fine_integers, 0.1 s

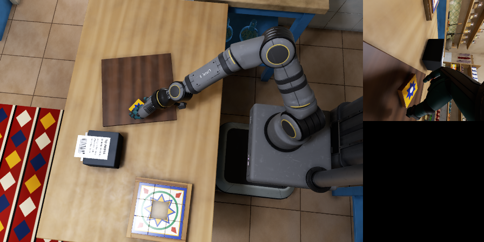R 601 -30 45, 56 -38 -74, 56 83 0, 45, tips 13 0 104, 13 78 105, 5 36 62. Base. Camera 395 270 1032, 4 -26 -97, -99 -11 -1
60107,-3028,4451,7122,23093,-2820,4502,1263,-34,10435,1269,7824,10540,537,3632,6212,0,0,0

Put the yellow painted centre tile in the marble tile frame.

60091,-3001,3927,7116,23088,-2824,4467,1279,-43,10438,1282,7795,10535,538,3633,6166,6,8,0
